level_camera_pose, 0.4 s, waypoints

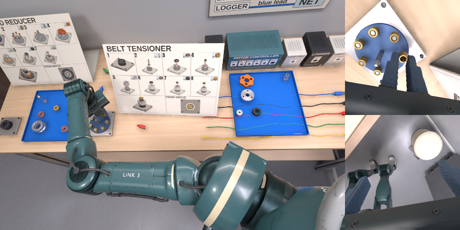R 730 534 21, 0 100 0, 85 0 -53, 110. L -366 743 328, 0 100 0, 77 0 63, 13. Base. Camera 790, -9 92 39, 100 10 0
R682633255500600500585500447110 L409686332500600500577500563013 B500500500

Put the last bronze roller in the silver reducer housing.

L409689332500600500577500563008 B499500500
